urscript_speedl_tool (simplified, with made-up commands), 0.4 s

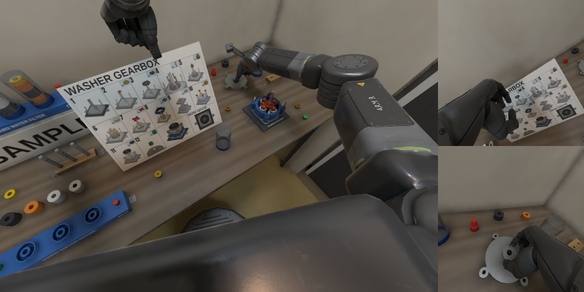R 88 529 674, -30 95 7, 24 0 97, 13, tips 14 28 124, 15 69 125, 6 45 63, -10 42 56, -22 42 51. L -150 222 362, 1 100 0, 60 0 -80, 6, tips 17 -32 106, 18 -62 108, 6 -44 75, -10 -40 66, -22 -39 59. Base. Head -12 59. Camera 565, 0 87 49, 100 -1 0

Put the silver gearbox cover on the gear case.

right: speedl(in_tool([-0.038, -0.081, -0.162, 0.12, 0.00, -0.36]), a=5)
right: rq_move(254)
right: set_thumb([0.000, 0.000, 0.000])
right: set_index([0.000, 0.000, 0.000])
right: set_middle([0.000, 0.000, 0.000])
right: set_ring([0.000, 0.000, 0.000])
right: set_little([0.000, 0.000, 0.000])
left: speedl(in_tool([0.000, 0.000, 0.000, 0.00, 0.00, 0.00]), a=5)
left: rq_move(240)
left: set_thumb([0.000, 0.000, 0.000])
left: set_index([0.000, 0.000, 0.000])
left: set_middle([0.000, 0.000, 0.000])
left: set_ring([0.000, 0.000, 0.000])
left: set_little([0.000, 0.000, 0.000])
set_base([0.000, 0.000, 0.000])
set_head([0.00, 0.00])
